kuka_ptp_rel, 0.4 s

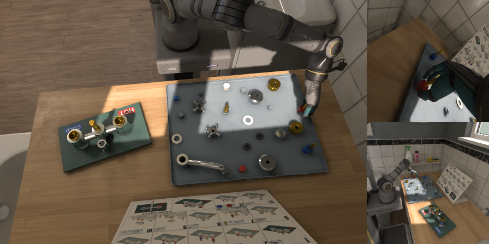R joints -27 59 52 81 -86 77 116, 398 405 872, 0 0 -100, 96 -27 0, 27, tips 13 19 104, 20 59 105, 5 59 105. Torso joints 537. Base. Camera 747 -16 1600, -42 0 -91, 7 100 -3

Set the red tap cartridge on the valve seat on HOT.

GRIP(6.0)
SET_thumb({thumb_x 0.1, thumb_y 0.3, thumb_z 0.0})
SET_index({index_x 0.0, index_y -4.7, index_z 0.1})
SET_middle({middle_x 0.0, middle_y -4.7, middle_z 0.1})
